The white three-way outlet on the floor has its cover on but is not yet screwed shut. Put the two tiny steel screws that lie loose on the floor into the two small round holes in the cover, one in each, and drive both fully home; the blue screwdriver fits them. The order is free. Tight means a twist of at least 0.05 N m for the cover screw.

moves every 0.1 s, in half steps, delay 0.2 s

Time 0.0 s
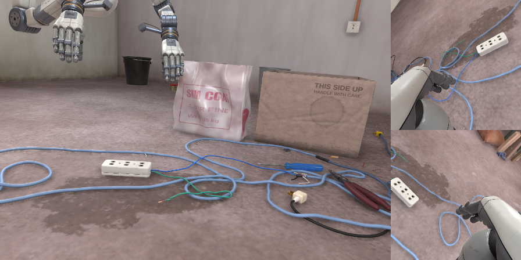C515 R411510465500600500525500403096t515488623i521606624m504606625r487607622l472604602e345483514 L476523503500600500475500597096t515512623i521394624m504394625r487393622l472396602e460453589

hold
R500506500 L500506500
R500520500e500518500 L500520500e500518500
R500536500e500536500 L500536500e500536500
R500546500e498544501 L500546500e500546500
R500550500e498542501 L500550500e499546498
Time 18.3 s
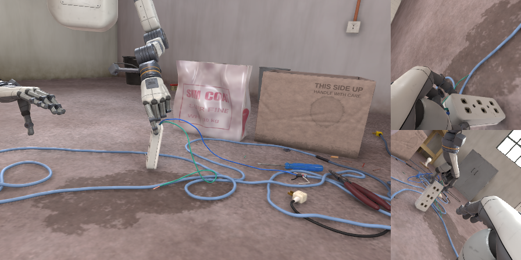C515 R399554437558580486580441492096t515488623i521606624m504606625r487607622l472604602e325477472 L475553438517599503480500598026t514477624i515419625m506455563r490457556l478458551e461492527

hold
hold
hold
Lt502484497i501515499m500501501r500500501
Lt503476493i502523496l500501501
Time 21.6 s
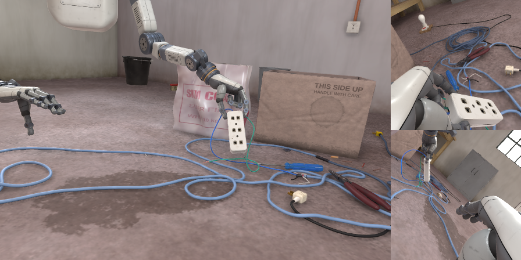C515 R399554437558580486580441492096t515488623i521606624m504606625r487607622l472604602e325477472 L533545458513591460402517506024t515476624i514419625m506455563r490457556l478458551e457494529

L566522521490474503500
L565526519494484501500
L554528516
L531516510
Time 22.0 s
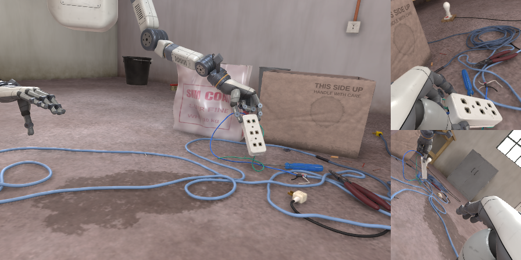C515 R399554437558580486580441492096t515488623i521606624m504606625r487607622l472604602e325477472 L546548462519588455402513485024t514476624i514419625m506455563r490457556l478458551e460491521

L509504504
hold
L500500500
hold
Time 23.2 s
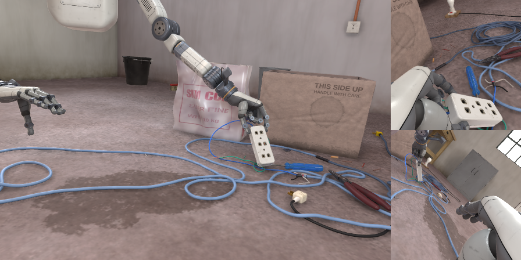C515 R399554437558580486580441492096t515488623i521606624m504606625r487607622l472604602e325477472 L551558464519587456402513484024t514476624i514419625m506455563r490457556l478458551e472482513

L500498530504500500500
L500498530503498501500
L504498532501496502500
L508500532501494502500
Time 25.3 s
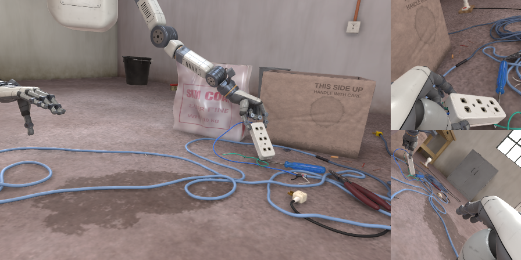C515 R399554437558580486580441492096t515488623i521606624m504606625r487607622l472604602e325477472 L555558480521589460403513478023t515475624i513419625m506455563r490457556l478458551e469488524

L493500504
hold
hold
hold
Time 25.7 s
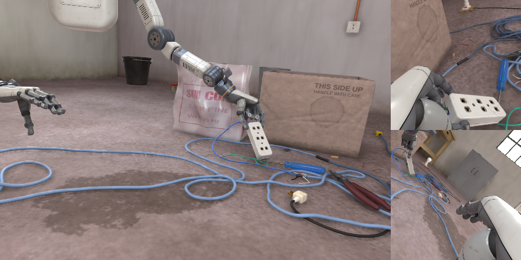C515 R399554437558580486580441492096t515488623i521606624m504606625r487607622l472604602e325477472 L553558481521589460403513478023t515475624i513419625m506455563r490457556l478458551e466490526

hold
hold
hold
hold
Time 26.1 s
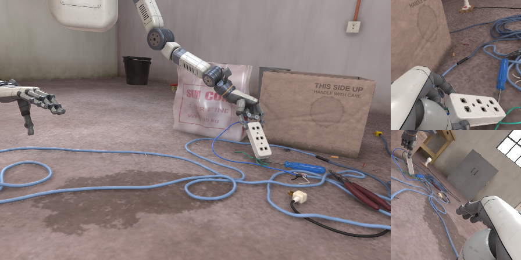C515 R399554437558580486580441492096t515488623i521606624m504606625r487607622l472604602e325477472 L553558481521589460403513478023t515475624i513419625m506455563r490457556l478458551e466490526

L502486495498496501500t502465486
L501476490496490502500
L502484483496480505500
L504496475494474506500
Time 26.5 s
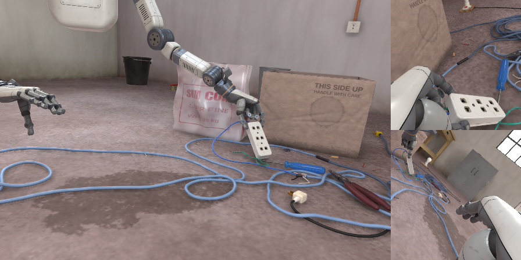C515 R399554437558580486580441492096t515488623i521606624m504606625r487607622l472604602e325477472 L553557481521589460404513477023t515475624i513419625m506455563r490457556l478458551e465490526

L504502470492472507500
L502504471492472507500
L502506478496478505500
L502510487496486502500
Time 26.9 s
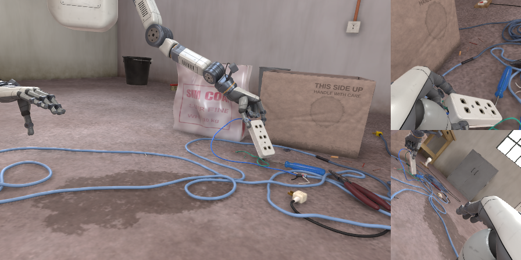C515 R399554437558580486580441492096t515488623i521606624m504606625r487607622l472604602e325477472 L554555476525588460409507460023t513475624i513419625m506455563r490457556l478458551e466488517

L502514495
L502514499
L500510500
L501504502
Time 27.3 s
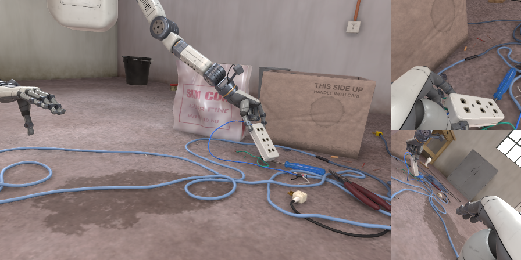C515 R399554437558580486580441492096t515488623i521606624m504606625r487607622l472604602e325477472 L554557472527588460414504450023t513475624i513419625m506455563r490457556l478458551e471482512

L504500507501496502500
L507500512501494502500
L509502516500494500500
L507502517500494500500
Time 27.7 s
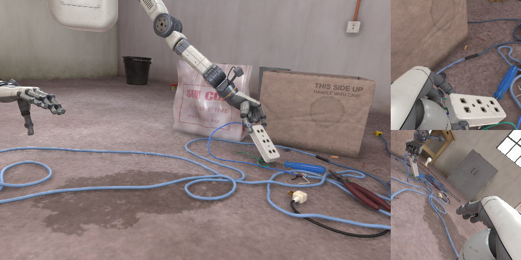C515 R398554437558580486580441492096t515488623i521606624m504606625r487607622l472604602e325477472 L554559473527588460414504449023t513475624i513419625m506455563r490457556l478458551e474480511

L507500517500492500500
L505500518500492500500
L505500518502494499500
L502502517502494499500
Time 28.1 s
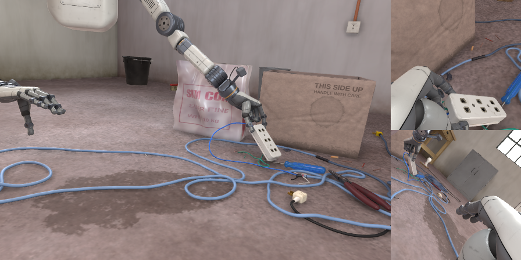C515 R399554437558580486580441492096t515488623i521606624m504606625r487607622l472604602e325477472 L556559476529588461417503445023t514475624i513419625m506455563r490457556l478458551e476478511

L501500511500496500500
hold
hold
hold
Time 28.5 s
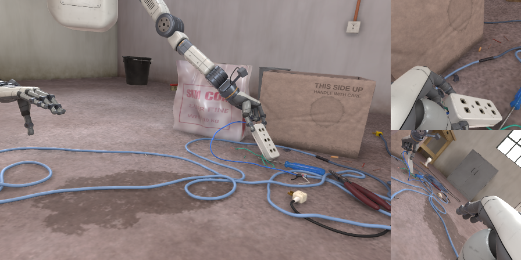C515 R399554437558580486580441492096t515488623i521606624m504606625r487607622l472604602e325477472 L557559480531588463419504441023t513475624i513419625m506455563r490457556l478458551e475480513

hold
Lt503465486i507539489
hold
hold
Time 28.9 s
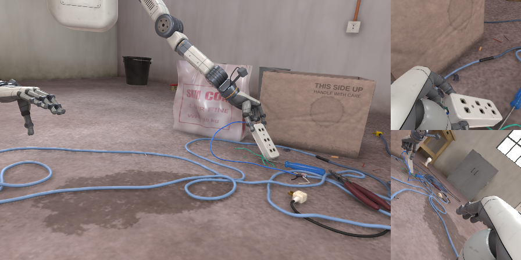C515 R399554437558580486580441492096t515488623i521606624m504606625r487607622l472604602e325477472 L557559480531588463419504441023t513475624i513419625m506455563r490457556l478458551e475480513

hold
hold
Lt510466487i499538489
hold
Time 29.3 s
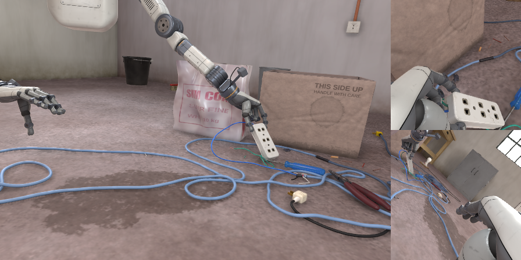C515 R399554437558580486580441492096t515488623i521606624m504606625r487607622l472604602e325477472 L557559480531588463419504441022t508474623i521419626m506455563r490457556l478458551e475480513

Lt512466486
hold
hold
hold
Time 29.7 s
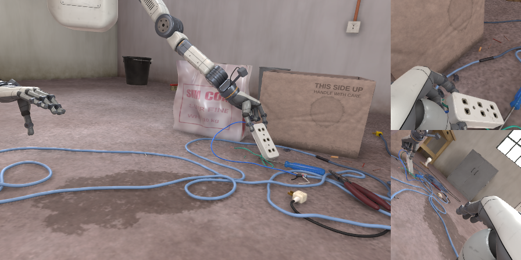C515 R399554437558580486580441492096t515488623i521606624m504606625r487607622l472604602e325477472 L557559480531588463419504441023t511475624i518419626m506455563r490457556l478458551e475480513

hold
hold
L498506501486498492500
L493512499476498486500
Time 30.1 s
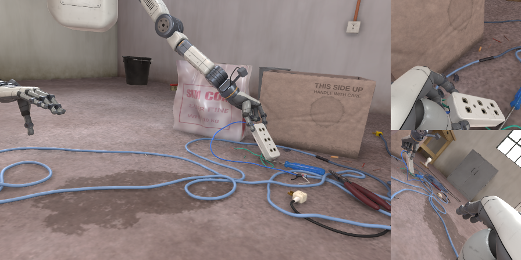C515 R399554437558580486580441492096t515488623i521606624m504606625r487607622l472604602e325477472 L557559480531588463419504441023t515475624i517419626m506455563r490457556l478458551e475480513

L487512489481500490500
L487504480
L485500476t507465486
L483500477
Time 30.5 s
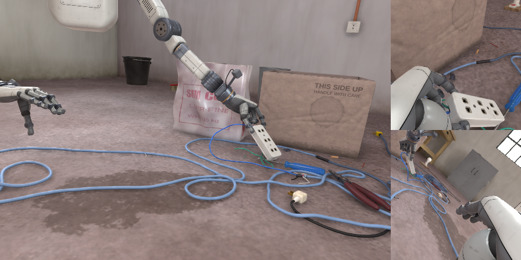C515 R399554437558580486580441492096t515488623i521606624m504606625r487607622l472604602e325477472 L556561479537581454420503440023t515475624i517419626m506455563r490457556l478458551e473482515

L483500477
L486498478
L483500477
L483500477
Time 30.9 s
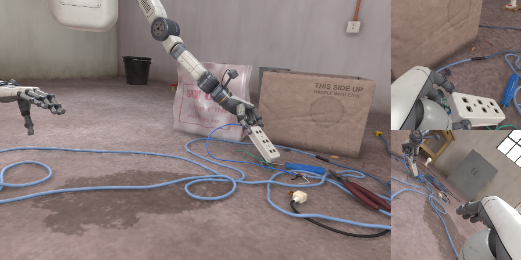C515 R399554437558580486580441492096t515488623i521606624m504606625r487607622l472604602e325477472 L552560474537580453420502440023t518475624i517419626m506455563r490457556l478458551e471483513

L483500477
L484500479
hold
L498500496
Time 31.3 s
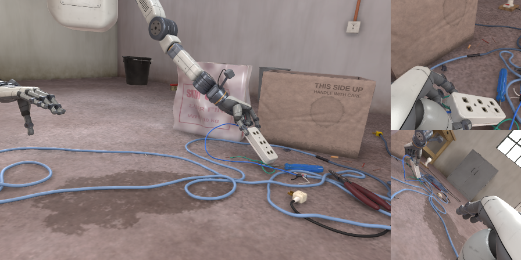C515 R399554437558580486580441492096t515488623i521606624m504606625r487607622l472604602e325477472 L549560469537580453420502440023t518475624i517419626m506455563r490457556l478458551e469482510

L500500500
hold
hold
Lt502465485
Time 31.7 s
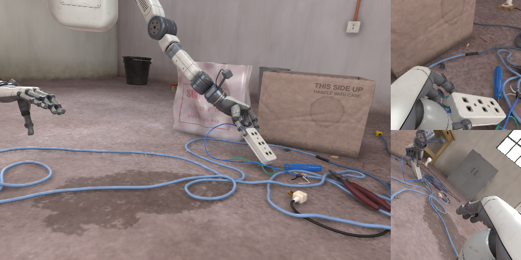C515 R399554437558580486580441492096t515488623i521606624m504606625r487607622l472604602e325477472 L548560467537580453420502440023t518475624i517419626m506455563r490457556l478458551e469482509

L495500498
L485500501
L476502506
L474500507
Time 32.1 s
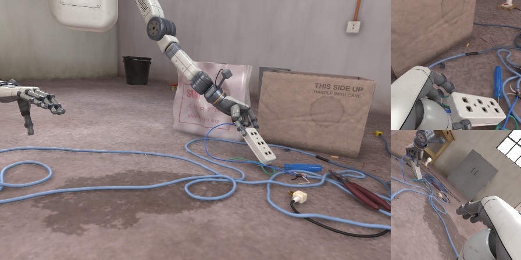C515 R398554437558580486580441492096t515488623i521606624m504606625r487607622l472604602e325477472 L547560467537580453420502440023t517475624i517419626m506455563r490457556l478458551e468483510

L480500504
L490500503
hold
hold
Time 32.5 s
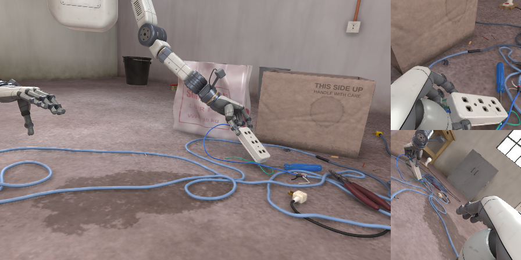C515 R399554437558580486580441492096t515488623i521606624m504606625r487607622l472604602e325477472 L542561469537580453420502440023t517475624i517419626m506455563r490457556l478458551e460489513

hold
L504490500
L511482499
L515486494
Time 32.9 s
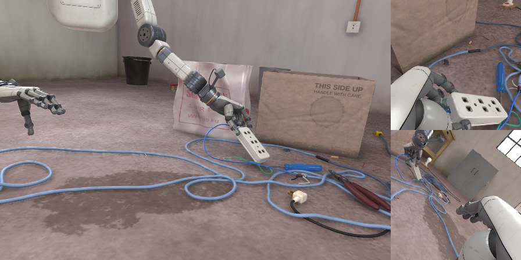C515 R399554437558580486580441492096t515488623i521606624m504606625r487607622l472604602e325477472 L542560469537580453420502440023t517475624i517419626m506455563r490457556l478458551e459489513

L517492489
L513496482
L507498476
L504500470
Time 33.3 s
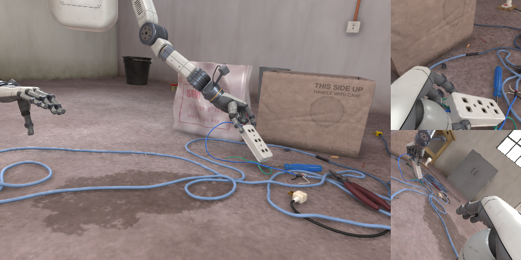C515 R399554437558580486580441492096t515488623i521606624m504606625r487607622l472604602e325477472 L545558467537580453420502440023t517475624i517419626m506455563r490457556l478458551e461488512

L504500475
L503498489t502464486i502539488
hold
hold
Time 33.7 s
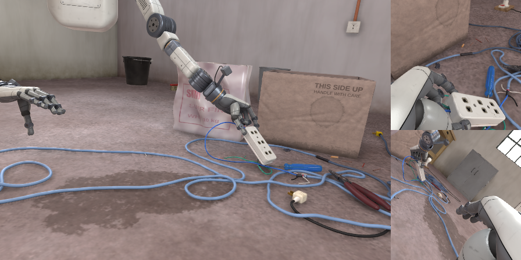C515 R399554437558580486580441492096t515488623i521606624m504606625r487607622l472604602e325477472 L546558462537580453420502440023t517475624i517419626m506455563r490457556l478458551e468481506

hold
hold
L493500508
L488498520
